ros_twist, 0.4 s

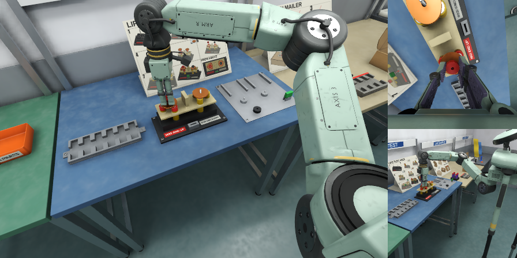R 748 133 119, 0 1 -100, -92 39 0, 27. Base. Camera 236 232 517, 63 -22 -74, -39 -92 -5

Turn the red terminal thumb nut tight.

twist: {linear: {x: 0.001, y: 0.001, z: 0.000}, angular: {x: -0.02, y: 0.00, z: 0.01}}
gripper: {position: 0.042}
cmd_vel: {linear: {x: 0.000, y: 0.000}, angular: {z: 0.000}}
